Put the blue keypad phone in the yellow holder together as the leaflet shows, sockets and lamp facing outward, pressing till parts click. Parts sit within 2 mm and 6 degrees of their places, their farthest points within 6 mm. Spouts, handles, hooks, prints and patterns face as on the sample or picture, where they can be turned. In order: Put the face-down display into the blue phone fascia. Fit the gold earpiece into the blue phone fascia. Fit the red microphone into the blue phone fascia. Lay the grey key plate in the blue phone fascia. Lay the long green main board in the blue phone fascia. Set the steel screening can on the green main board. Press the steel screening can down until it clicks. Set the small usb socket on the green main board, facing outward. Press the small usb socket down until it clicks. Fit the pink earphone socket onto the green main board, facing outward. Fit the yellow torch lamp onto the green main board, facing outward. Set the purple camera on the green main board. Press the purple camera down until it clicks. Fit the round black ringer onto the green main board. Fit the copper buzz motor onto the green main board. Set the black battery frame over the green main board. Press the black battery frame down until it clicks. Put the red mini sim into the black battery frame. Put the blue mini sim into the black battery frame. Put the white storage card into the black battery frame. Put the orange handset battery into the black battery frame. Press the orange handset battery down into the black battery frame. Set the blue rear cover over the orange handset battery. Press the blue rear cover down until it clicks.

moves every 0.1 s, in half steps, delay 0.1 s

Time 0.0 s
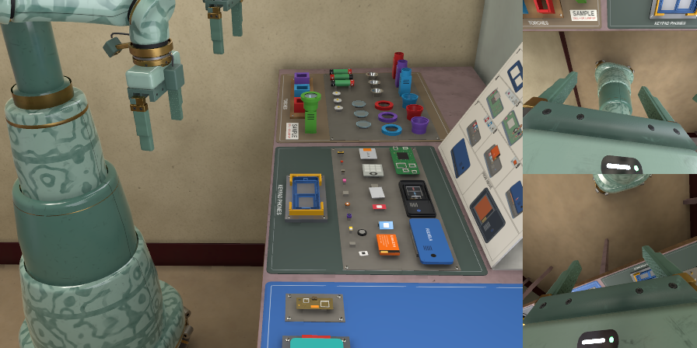C530 R451609473501600500529500596110e389532443 L477594547500600501471501404110e414545583

hold
L497502502
L486514515498500501500
L470534537496498505500e467512527
R498498501 L449554562493496508500e444516542
L430568587493494508500e423518557
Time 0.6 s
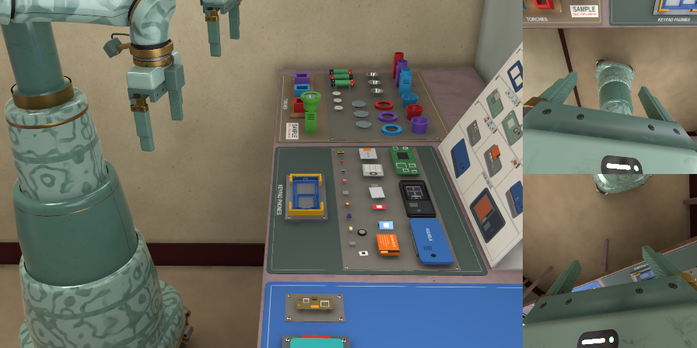C530 R451609473501600500529500596110e389532443 L473599552498600499472499404110e408547588

L415574607495494504500e406514572
L407568623497496502500e397504579
L402556634500498500500e391492581
L407540633503500498500e397480579
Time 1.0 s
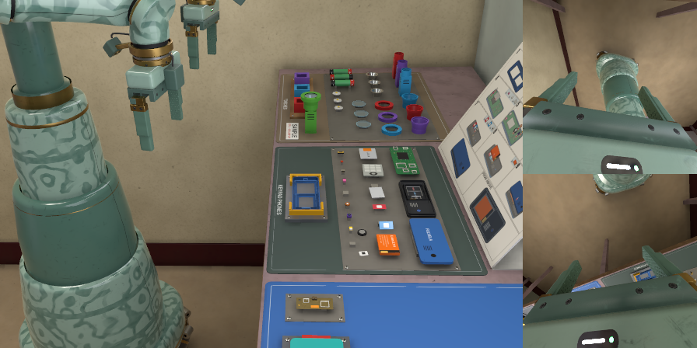C530 R451609473501600500529500596110e389532443 L458612571495600495475494403110e393549600

L415526627506502495500e405472573
L431512608506504495500e422470560
L448504585506506495500e442474546
L469500553505504496500e464480529
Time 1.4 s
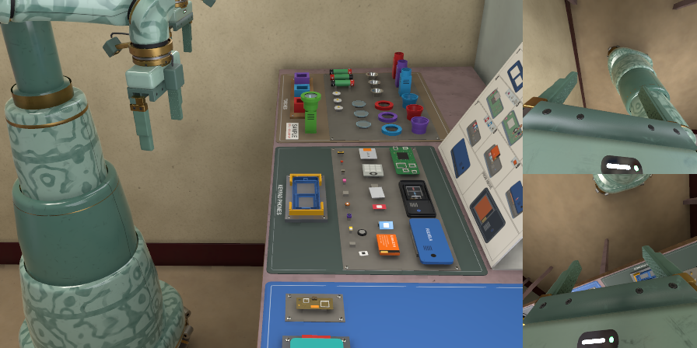C530 R451609473501600500529500596110e389532443 L440618597498600498474497404110e374544615

L486500525e484490512
hold
hold
hold
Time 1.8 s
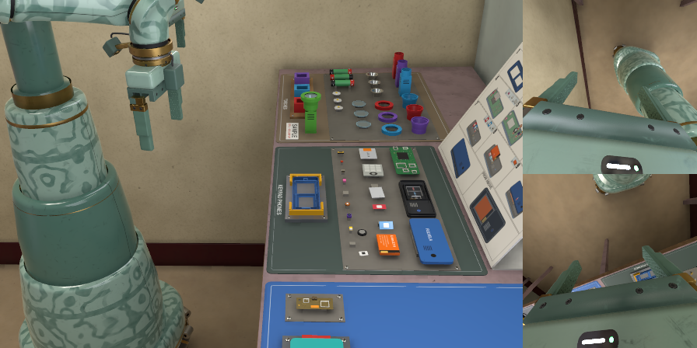C530 R451609473501600499529500596110e389532443 L436618604499600500472500404110e369541619

hold
B502500501
B506501504
B511502509
B516503513
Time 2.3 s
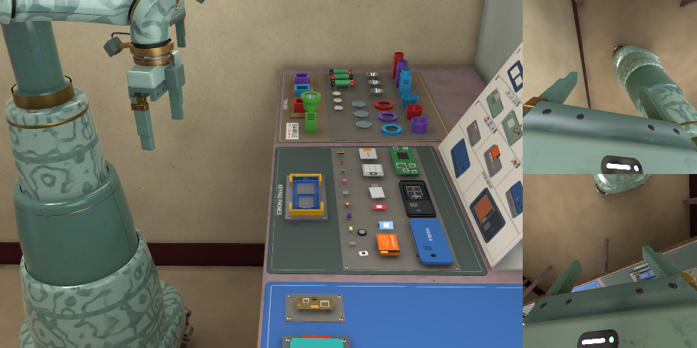C530 R453609473501600499528500596110e392532443 L437618604500600500473500404110e370541618

B521504516
B526505520
B530506523
B532506525
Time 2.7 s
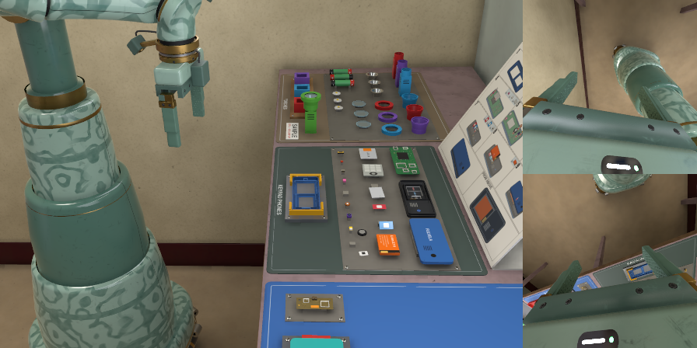C530 R463609476501600500524500597110e403532443 L443618606500600500477500403110e375541617

B534506526
B534506527
B534507526
B533507526
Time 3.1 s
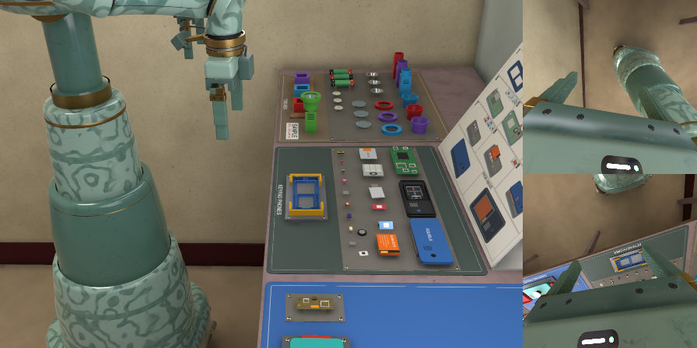C530 R483609481501600500517500599110e424532444 L452618610499600500484500401110e383541616

B533506525
B530505523
B526505520
B522504517
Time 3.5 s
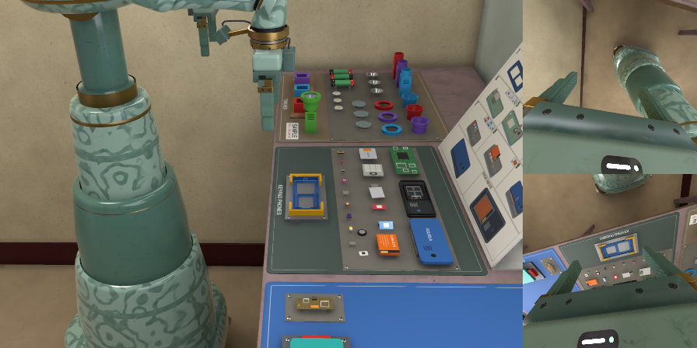C530 R500609488501600500510500600110e445532447 L460618614499600500491500400110e391541615

B518503514
B513502510
B507502505
hold
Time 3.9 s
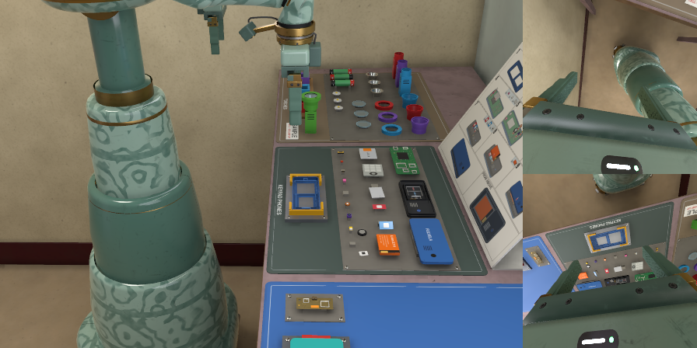C530 R511609493500600500505500600110e458532449 L466618617499600500496500400110e396541615

hold
hold
hold
hold
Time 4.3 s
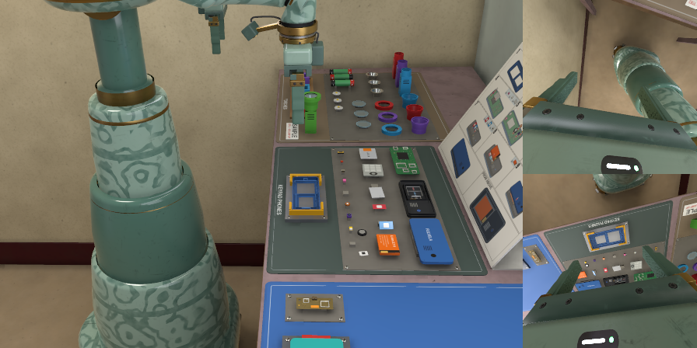C530 R511609493501600500505500600110e457532449 L465618617499600500496500400110e396541615

hold
hold
L498502501
Re500504497 L500506500e500506500
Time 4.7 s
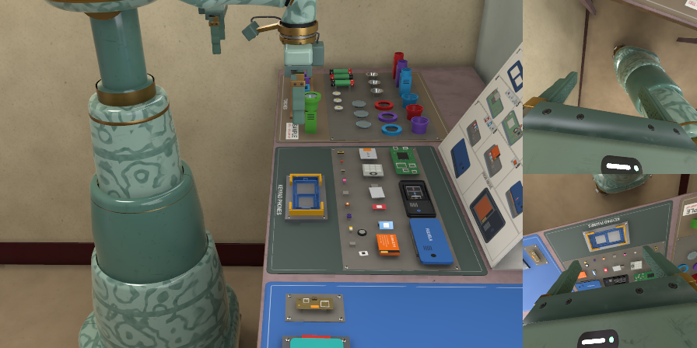C530 R511609493501600500505500600110e457532449 L466618617499600500496500400110e396541615

R500498500 L500508500e500510500
L500510500e498512501
Re501510494 L500512500e500514503
Re501512494 L500516500e501516502
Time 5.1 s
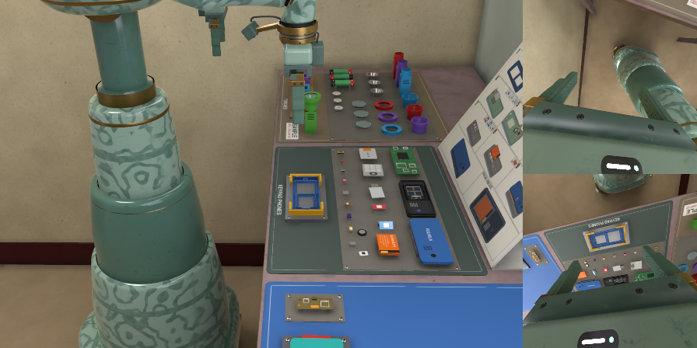C530 R511609493501600500505500600110e458533448 L466619617499600500496500400110e396543615

Re502514493 L500518500e500518500
Re502516493 L500520500e500520500
Re501518492 L499522498e498522501
Re503520490 L499524498e498526501
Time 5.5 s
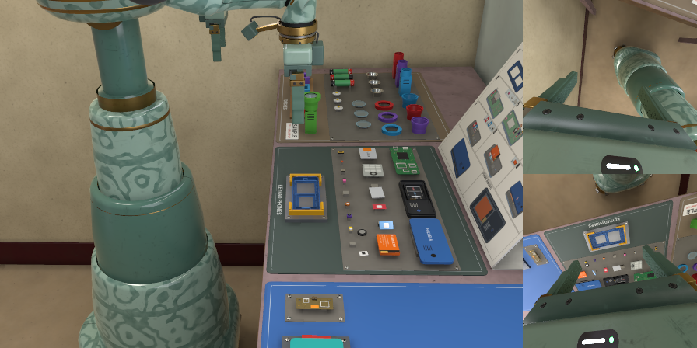C530 R511609493501600500505500600110e458537446 L466624617499600500496500400110e397548616

Re504520489 L500526500e498528501
Re504522489 L500528500e500530500
Re506522491 L500530500e500530500
R500498500e506524491 L500532500e500532500
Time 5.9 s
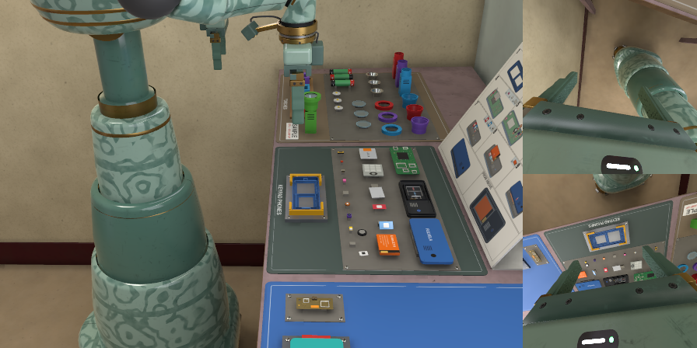C530 R511609493501600500505500600110e458540445 L465629617499600500496500400110e397552616

Re507526490 L500534500e500534503
Re507528490 L500536500e500538503
Re509528488 L500538500e500538500
Re511528487 L498540501e500540500
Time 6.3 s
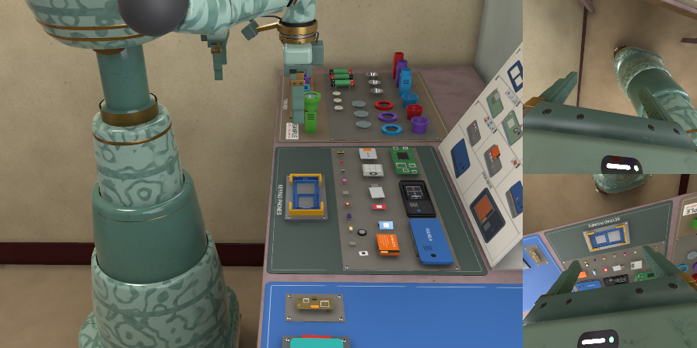C530 R511609493501600500505500600110e460547442 L466637617499600500496500400110e397561616

Re512528489 L500540500e500540500
Re512528489 L500542500e501542502
Re513526491 L500544500e501542502
Re514526489 L498546501e501542502
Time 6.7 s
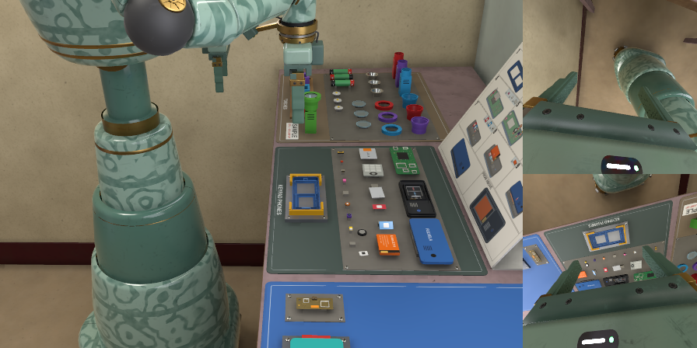C530 R511609493501600500505500600110e462552440 L466645617499600500496500400110e397568616

Re514526489 L500546500e501542502
R500500500e516526491 L500546500e501542502
Re517524490 L500546500e501542502
Re517524490 L499548498e501542502
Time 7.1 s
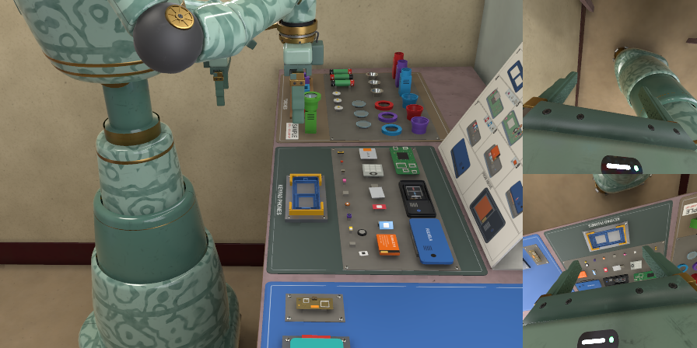C530 R511609493501600500505500600110e464557437 L466655617499600500496500400110e397576616

Re517522490 L499546498e501542502
Re520522490 L500542500e501540502
Re520520490 L498542501e501542502
Re520520490 L498544501e501542502
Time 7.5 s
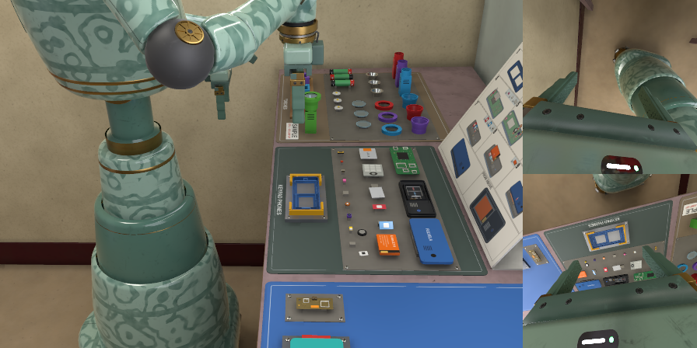C530 R511609493501600500505500600110e468562435 L465665617499600500496500400110e397585617

Re521518492 L500544500e501542502
Re523518491 L500544500e501542502
Re523516491 L500544500e501542502
Re523514491 L500542500e501540502
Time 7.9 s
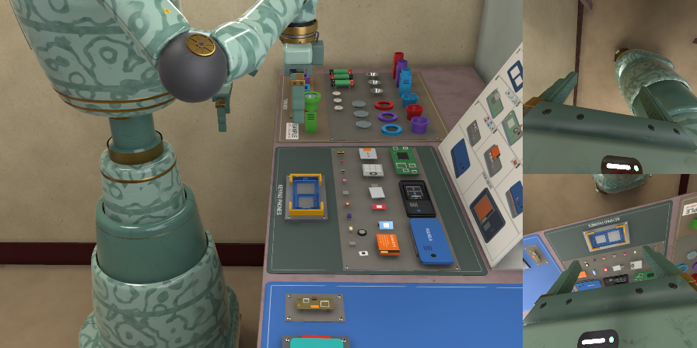C530 R511609493501600500505500600110e472566433 L465674617499600500496500400110e398594617

Re523514491 L500544500e501540502
R500500500e524514492 L498542501e501540502
Re524514492 L498544501e501540502
Re524512492 L500544500e502540503
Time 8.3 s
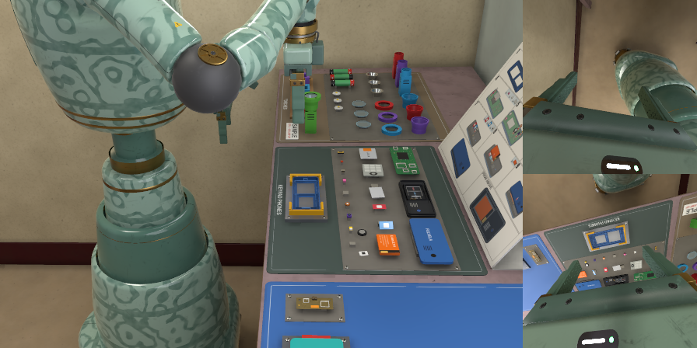C530 R511609493501600500505500600110e477569431 L465683617499600500496500400110e398602617

Re524510492 L500544500e504540502
Re522510493 L500542500e503540500
R500500500e522510493 L500542500e501538502
Re522508493 L500542500e502538503
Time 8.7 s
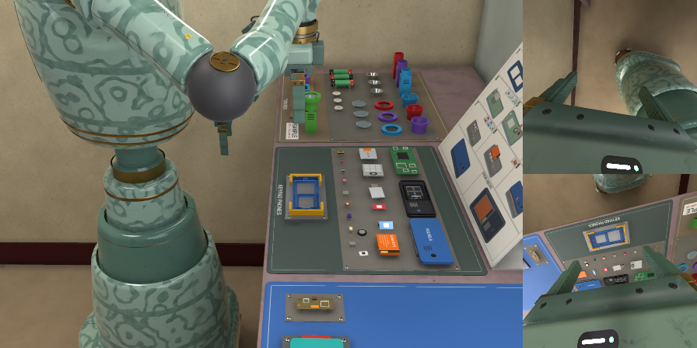C530 R511609493501600500505500600110e482571429 L465692617499600500496500400110e398611618

Re522508493 L498540501e502538503
Re522508496 L498538501e501538502
Re522508496 L500536500e501536502
Re522508496 L500534500e501536502
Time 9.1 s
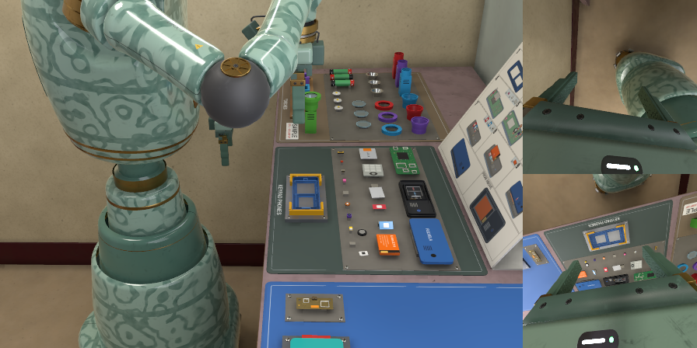C530 R511609493501600500505500600110e486573428 L465701617499600500496500400110e398618618

R500500500e518506497 L500532500e501532502
Re516506498 L500532500e502528503
Re513506498 L499530498e502524503
R500502500e512506499 L499528498e502522503
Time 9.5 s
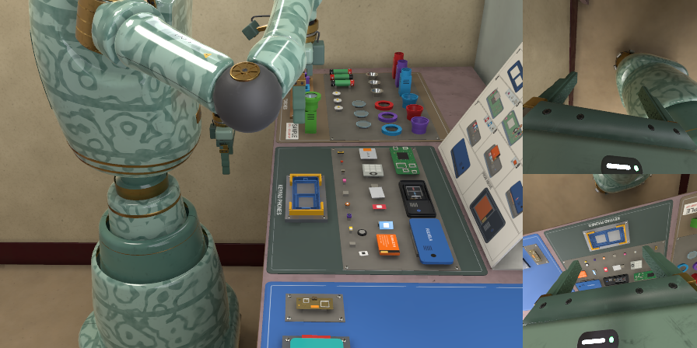C530 R511608493501600500505500600110e490574427 L465708617499600500496500400110e399625619

Re512504499 L500524500e501520502
Re510504500 L501522502e504518502
Re509504498 L500520500e501516502
Re507502500 L500518500e501514502
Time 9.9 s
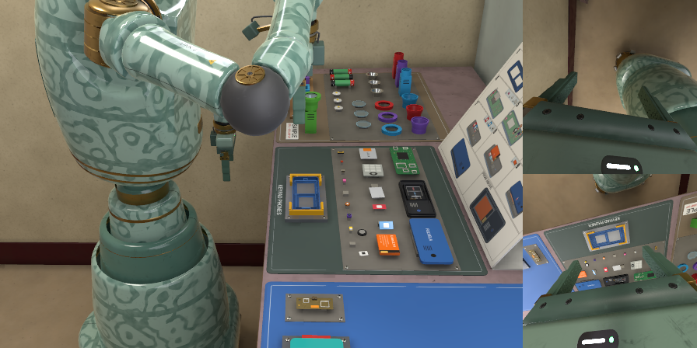C530 R511609493501600500505500600110e492575427 L465713617499600500496500400110e399630619

Re507504500 L498516501e501514502
L498512501e502510503
L500510500e502508503
R499502498 L500508500e502506503
